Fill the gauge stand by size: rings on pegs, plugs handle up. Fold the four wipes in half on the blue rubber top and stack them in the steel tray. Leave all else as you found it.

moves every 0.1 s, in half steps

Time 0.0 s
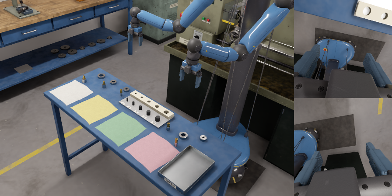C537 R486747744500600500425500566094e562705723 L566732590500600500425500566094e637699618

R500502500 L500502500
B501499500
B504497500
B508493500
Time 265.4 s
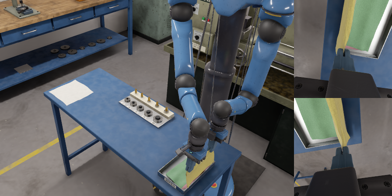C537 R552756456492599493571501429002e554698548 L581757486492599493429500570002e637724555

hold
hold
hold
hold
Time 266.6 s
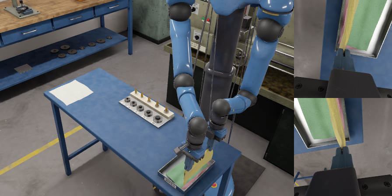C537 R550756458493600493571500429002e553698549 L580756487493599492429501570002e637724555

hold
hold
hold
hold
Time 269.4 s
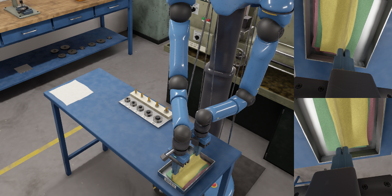C537 R539777470495600494572500430002e548708560 L568777500499600498429500570002e635724556

R492470478484500500500 L491518514502500499500
R492468478 L492516512
R493466474 L495512510502500499500
R496462471 L498508507
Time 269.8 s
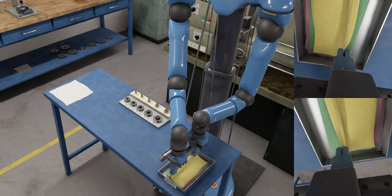C537 R537780472495600494572499430002e547709561 L566780501500600499429500570002e634724556

R498458470484500500500
hold
L501502504
hold
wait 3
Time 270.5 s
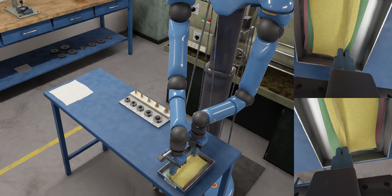C537 R537781472496600494571499430002e547709561 L566781502500600500429500570002e634724556

R502456466 L503502503
hold
hold
hold
R498454470 L500502506
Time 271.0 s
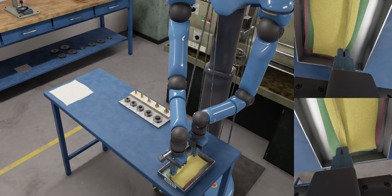C537 R537781472496600494571499430002e547709561 L566781501500600500429500570002e634724556

R495454473484500500526 L497502508500500500526
R495454473 L497502508
R495456473 L497502508
R495456476 L497502508
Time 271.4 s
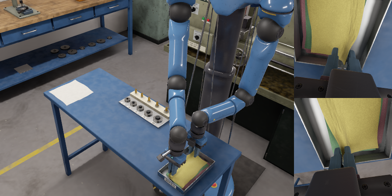C537 R536781473496600494571499430016e547710562 L565781502500600500429500570028e634724556

R493456477486500502500 L495502510
R492458478 L494502511
R491462481 L492502512
R491462484 L491502514
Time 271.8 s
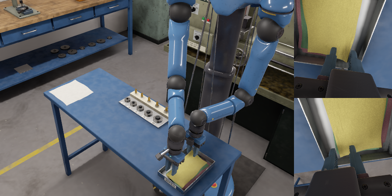C537 R534781475496600494571499430028e546711564 L564781504500600500429500570028e633724556

R490462485489500502500 L491502514
R491464484 L492502512
R493466482 L495502510
L498500507
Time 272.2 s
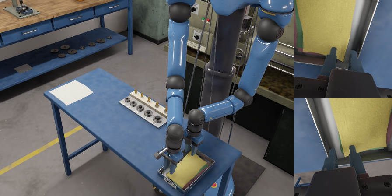C537 R533781476495600494571499430028e545712566 L562781506500600500429500570028e633724556

hold
L501502504
hold
R499464477 L501502504
R499458477 L501494504
R499450480 L501484504
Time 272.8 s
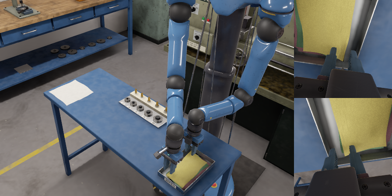C537 R533780476495600494571499430028e545712566 L562780506500600500429500570028e633724556

R500440482490500501500 L501470504
R500432484493500501516 L500460503500500500516
R494430481490502501500 L497460497500502500500
R489438481490508501500 L498468491500508500500
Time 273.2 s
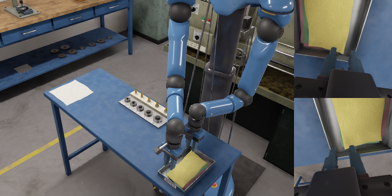C537 R532772476496600494571499429028e545712566 L562772505500600500429500571035e632724555

R484454488493518501500 L502482487499518498500
R483468496493526501500 L508494485499528498500
R484474503492532499500 L511500482500532500500
R486476505493534498500 L510502481500532500500
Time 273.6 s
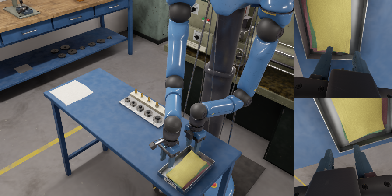C537 R528770478495600496556499417044e544712567 L563769501500600500444500583044e631723554

R487478506494532500500 L510502481500532500500
R485480507494530500500 L509502479500532500500
R488482508493532498500 L506502479500532500500
R489482509493532498500 L504500478499532498500
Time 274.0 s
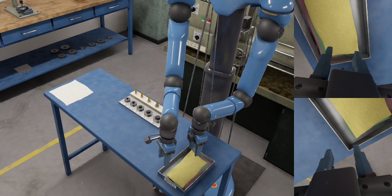C537 R526770482496600498534499406044e543714569 L565769496500600500466500594044e630723552

R491484511494532500500 L502502477499532498500
R492486509494532500500 L502502477500532500500
R494486511496530498500 L500502476498532501500
R495488512496530498500 L499502477498530501500
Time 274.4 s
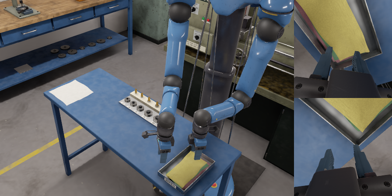C537 R524770486498600499510500401044e542715572 L565769490500600500491500600044e628722548

R496490511496532498500 L496504477500532500500
R498492513496532498500 L495504476500532500500
R499492511496528498500 L494502478500528500500
R499492508497524500500 L496502483499524498500
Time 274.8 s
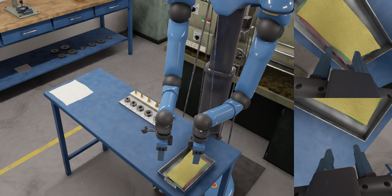C537 R523770490499600500486500401044e542717575 L564770484500600501514499599044e625721545

R501492504496518501500 L496502490497516500500
R501492502496510501500 L499502496498510501500
L500502500
hold
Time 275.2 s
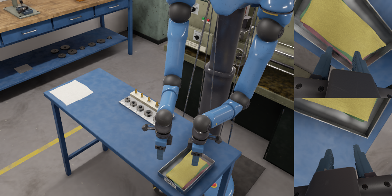C537 R523770491499600500477500403044e542717576 L563770482500600500523500597044e624720543

hold
hold
B499496498
B497489494
B495480490
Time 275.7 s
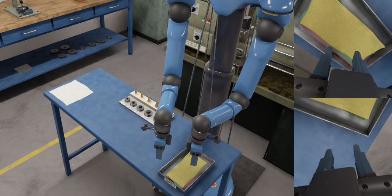C537 R521770493499600500476500403044e540717578 L561770483499600500524500597044e622720545

B493471486
B491464483
B490458480
B488454477
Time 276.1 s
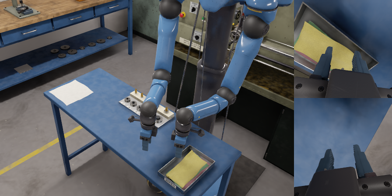C537 R503770508499600500472500404044e527717592 L542770496500600500529500596044e607720554

B487451475
B487449474
B487448474
B486448474
